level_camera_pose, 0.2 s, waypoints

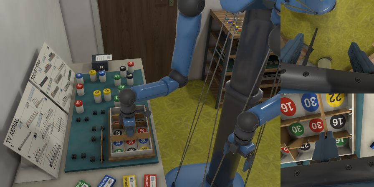R -77 929 871, 0 100 0, 10 0 -99, 2. L 376 925 704, 0 100 0, 54 0 -84, 94. Base. Camera 1042, -2 62 78, 100 3 0
R481732468500600500510500401002 L594731426500600500554500416094 B500500500

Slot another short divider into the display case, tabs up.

R481736468500600500510500401000
